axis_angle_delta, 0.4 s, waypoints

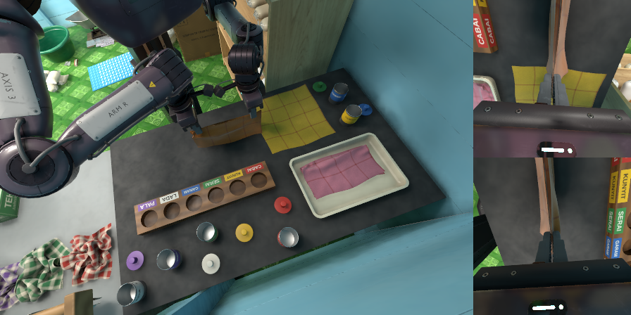R 225 -76 111, 12 6 -99, 89 -45 8, 3. L 311 94 111, 10 2 -99, -89 45 -8, 3. Base. Camera 621 -205 693, -36 23 -91, 68 73 -8

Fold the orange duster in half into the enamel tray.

right position: 2.9 3.4 3.0; rotation: 0.23 -0.97 0.11 4.3; gripper: 0.0
left position: 3.0 3.5 3.0; rotation: 0.37 -0.93 0.07 4.6; gripper: 0.0
base: 0.0 0.0 0.0
